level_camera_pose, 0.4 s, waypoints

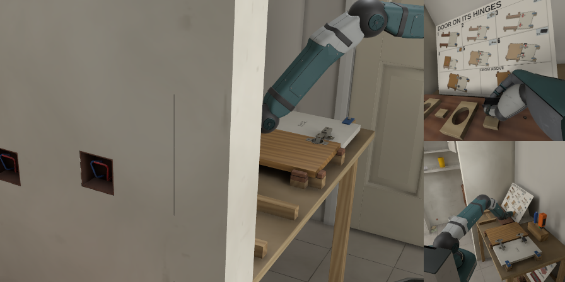R -40 780 1542, -42 59 -69, -85 1 53, 8, tips 15 30 124, 16 63 125, 6 44 66. Base. Camera 825, 1 41 91, 100 -2 0
R490695635458559431415501553008t500500500i500500500m500500500 B500500500

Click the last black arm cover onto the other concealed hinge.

R491689636457558431415501553000t500506498i501495499m500501498 B501500500
